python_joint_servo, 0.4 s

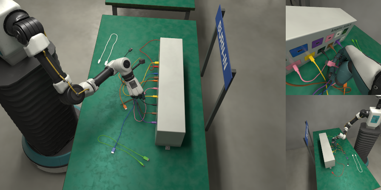R joints -10 39 95 -1 -92 128, 314 -569 92, 25 -13 -96, -47 -89 0, 4, tips 18 32 107, 18 57 109, 7 45 63, -10 43 56, -22 42 51. Torso joints 439. Base. Camera -388 -1089 1344, 46 34 -82, 62 -78 3
arm.servo_j([-0.171, 0.684, 1.654, -0.012, -1.601, 2.232])
arm.gripper.move(0.004)
arm.move_thumb(0.018, 0.032, 0.107)
arm.move_index(0.018, 0.057, 0.109)
arm.move_middle(0.007, 0.045, 0.063)
arm.move_ring(-0.010, 0.043, 0.056)
arm.move_little(-0.022, 0.042, 0.051)
torso.move(0.439)
base.move(0.000, 0.000, 0.000)

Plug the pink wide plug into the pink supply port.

arm.servo_j([-0.090, 0.722, 1.548, 0.086, -1.757, 2.434])
arm.gripper.move(0.000)
arm.move_thumb(0.017, 0.038, 0.103)
arm.move_index(0.021, 0.044, 0.101)
arm.move_ring(-0.010, 0.044, 0.055)
arm.move_little(-0.021, 0.042, 0.052)
